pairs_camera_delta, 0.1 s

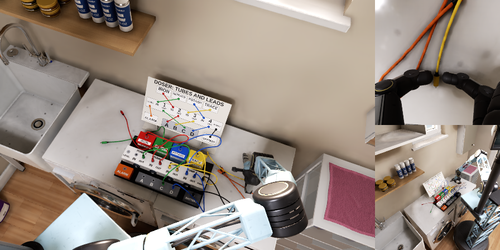R 303 278 1444, -2 43 90, 19 -88 43, 15, tips 0 -21 158, 30 125 157, 0 18 160, -30 125 157. Base. Camera 1401, 5 -48 -88

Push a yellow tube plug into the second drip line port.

position x=+5 y=+3 z=+2 rotation rx=+1.1 ry=+0.5 rz=+1.0 grip=+1 thumb thumb_x=+0 thumb_y=+0 thumb_z=+0 index index_x=+0 index_y=+1 index_z=+0 middle middle_x=+0 middle_y=+0 middle_z=+0 ring ring_x=+0 ring_y=+0 ring_z=+0 | base forward=+0 left=+0 turn_left=+0.0
